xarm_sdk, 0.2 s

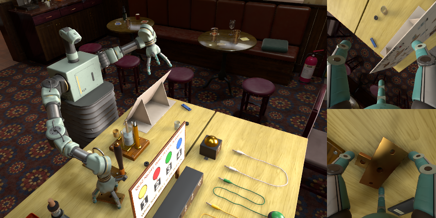R 606 -449 15, 0 0 -100, 26 -97 1, 133, tips 0 -75 147, 64 38 147, -64 37 147. L 463 300 363, 32 6 -94, -38 -90 -19, 142, tips 0 82 147, 71 -41 147, -71 -41 147. Base. Camera 1232 -928 1085, -42 69 -59, 87 50 -3
right.set_servo_cartesian([605.7, -449.4, 14.7, 179.7, -0.1, 15.2])
right.set_gripper_position(795)
right.move_thumb(0.0, -74.7, 146.9)
right.move_index(64.3, 37.7, 146.8)
right.move_middle(-64.1, 37.0, 146.7)
left.set_servo_cartesian([463.3, 299.5, 362.9, -168.6, -15.5, -25.9])
left.set_gripper_position(850)
left.move_thumb(0.0, 82.0, 146.6)
left.move_index(71.1, -41.0, 146.5)
left.move_middle(-71.1, -41.0, 146.5)
base.move(0.0, 0.0, 0.0)

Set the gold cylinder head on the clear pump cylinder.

right.set_servo_cartesian([605.6, -449.5, 14.7, 179.7, -0.1, 15.2])
right.set_gripper_position(686)
right.move_thumb(0.0, -62.7, 146.9)
right.move_index(54.3, 31.7, 146.8)
right.move_middle(-54.1, 31.0, 146.7)
left.set_servo_cartesian([463.4, 299.2, 362.9, -168.7, -15.5, -25.9])
base.move(-0.1, -0.1, 0.0)
